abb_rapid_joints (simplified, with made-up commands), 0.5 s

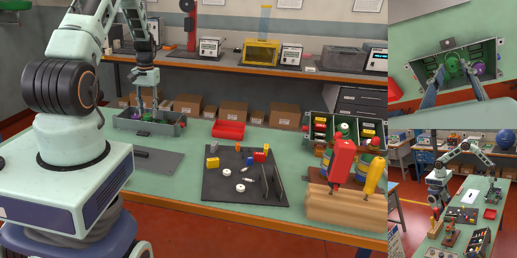R joints -4 48 4 87 -5 45 11, 591 67 80, 1 -1 -100, 1 100 -1, 46. Torso joints 445. Base. Camera -426 -371 555, 87 20 -45, 24 -97 3
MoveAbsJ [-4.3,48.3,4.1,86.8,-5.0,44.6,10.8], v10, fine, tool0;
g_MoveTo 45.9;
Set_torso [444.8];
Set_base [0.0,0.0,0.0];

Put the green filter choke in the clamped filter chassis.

MoveAbsJ [-3.9,50.2,4.3,86.4,-4.7,43.8,10.4], v40, fine, tool0;
g_MoveTo 33.5;
Set_base [-0.2,-0.2,0.0];
